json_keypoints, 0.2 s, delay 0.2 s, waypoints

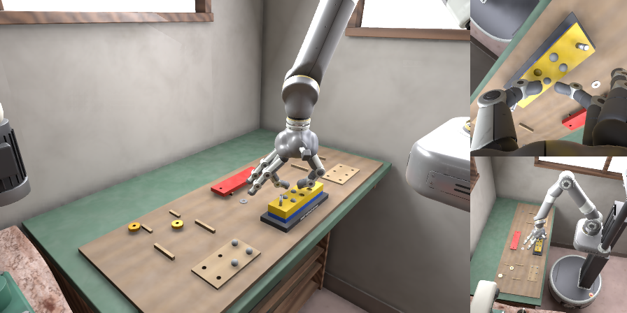R 462 56 79, 0 0 -100, 66 75 0, 20, tips 0 -23 157, 30 117 163, 0 20 160, -30 118 162. Base. Camera -1 708 516, 67 -62 -40, -68 -73 0
{"arm": {"points": [461.6, 56.0, 198.6, 448.6, 40.7, 78.6, 475.1, 70.5, 78.6], "thumb": [0.0, -23.0, 157.3], "index": [30.3, 116.9, 163.2], "middle": [0.0, 20.1, 160.0], "ring": [-30.3, 118.4, 162.2]}, "base": [0.0, 0.0, 0.000]}

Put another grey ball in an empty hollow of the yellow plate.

{"arm": {"points": [445.6, 124.6, 231.6, 432.8, 109.1, 111.6, 459.6, 139.0, 111.6], "thumb": [0.0, -22.4, 156.6], "index": [30.3, 123.2, 158.2], "middle": [0.0, 19.7, 159.6], "ring": [-30.3, 123.7, 158.0]}}
